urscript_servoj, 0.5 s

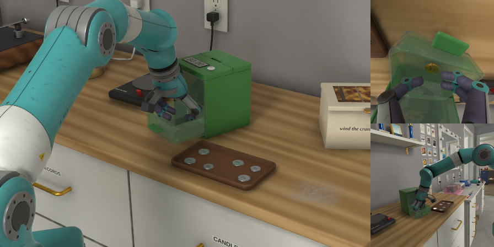R joints -57 55 56 -19 55 -92, 403 518 31, 25 27 -93, -73 69 0, 27, tips 0 -21 108, 10 20 109, -10 20 109. Torso joints 517. Camera 173 -649 574, 18 89 -42, 98 -21 -2
servoj([-0.9868, 0.9616, 0.9722, -0.3248, 0.9577, -1.6094])
rq_move(191)
set_thumb([0.000, -0.021, 0.108])
set_index([0.010, 0.020, 0.109])
set_middle([-0.010, 0.020, 0.109])
set_torso([0.517])

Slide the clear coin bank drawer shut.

servoj([-1.0333, 0.8163, 1.1061, -0.4187, 0.9660, -1.4699])
rq_move(146)
set_thumb([0.000, -0.030, 0.109])
set_index([0.010, 0.029, 0.109])
set_middle([-0.010, 0.029, 0.109])
